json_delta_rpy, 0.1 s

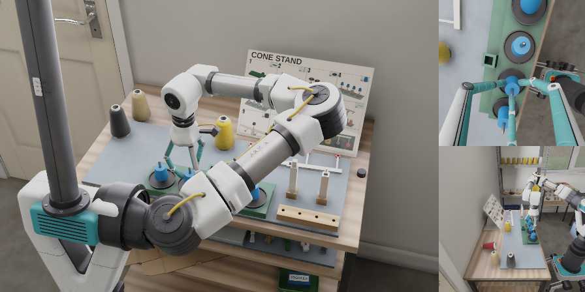R 443 -105 77, 1 0 -100, -94 34 -1, 29, tips 0 -20 199, 18 11 199, -18 11 199. Base. Camera -488 -485 1103, 70 22 -68, 26 -96 -4

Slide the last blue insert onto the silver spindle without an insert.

{"arm": {"position": {"x": 0.5, "y": 0.5, "z": -1.1}, "grip": 0.13, "thumb": {"thumb_x": 0.0, "thumb_y": -9.2, "thumb_z": 1.7}, "index": {"index_x": 13.6, "index_y": 6.3, "index_z": 5.8}, "middle": {"middle_x": -13.2, "middle_y": 7.0, "middle_z": 5.7}}}
